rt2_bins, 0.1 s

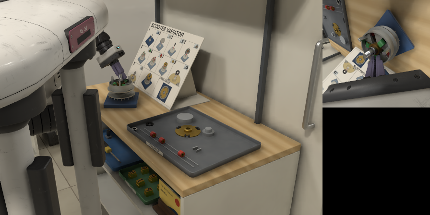R 801 -115 99, -24 -51 -82, 37 74 -57, 3. Base. Camera -541 -380 558, 91 8 -40, 8 -100 -1

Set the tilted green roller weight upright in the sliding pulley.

0 128 129 128 128 128 129 220 128 128 128
